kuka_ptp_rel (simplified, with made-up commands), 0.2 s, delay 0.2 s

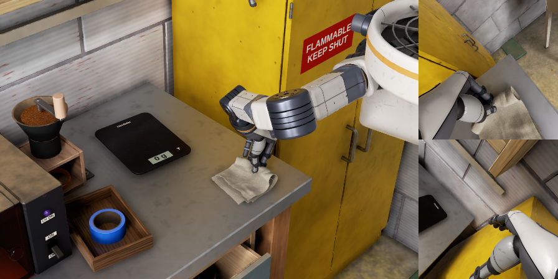R joints 123 2 -86 75 -95 93 -108, 462 80 356, 0 0 -100, 100 0 0, 96, tips 15 -12 123, 21 106 124, 4 106 125, -13 107 122, -28 104 102. L joints -29 99 3 124 111 -54 -78, 267 257 33, 5 17 -98, 19 97 18, 0, tips 16 -40 125, 23 -52 126, 4 -48 126, -13 -47 122, -28 -49 109. Torso joints 633. Camera -358 1417 1081, 44 -67 -59, -83 -56 1

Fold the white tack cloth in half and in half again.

R: PTP_REL {A1 0.20, A2 -0.14, A3 0.12, A4 -0.34, A5 0.12, A6 0.16, A7 -0.22}
L: PTP_REL {A1 10.82, A2 4.60, A3 -6.65, A4 0.63, A5 5.37, A6 -1.79, A7 -1.38}
SET_torso({t1 -1.8})
